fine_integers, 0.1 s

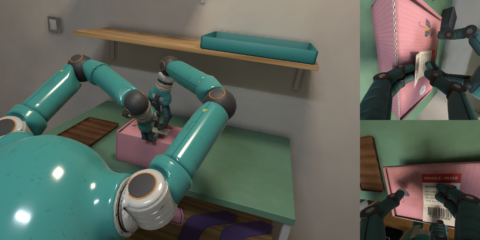R 546 45 149, -1 25 -97, 17 -95 -25, 63, tips 0 -41 146, 12 40 146, -12 39 147. L 484 -5 152, 73 15 -66, 65 12 75, 19, tips 0 17 145, 12 -18 146, -12 -19 146. Base. Camera -338 -497 595, 83 40 -38, 46 -88 9
54633,4527,14896,-28776,-2510,-163,6335,0,-4101,14559,1152,4017,14649,-1151,3870,14668,48418,-521,15248,15723,19100,8712,1857,0,1700,14525,1152,-1821,14582,-1151,-1913,14617,0,0,0

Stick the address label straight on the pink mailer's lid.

55142,4594,14100,-28635,-2589,-215,6793,0,-4079,14556,1152,4207,14742,-1151,4570,14768,48007,-582,15346,15753,19140,8717,1714,0,1635,14519,1151,-1594,14461,-1152,-1813,14617,4,-4,0
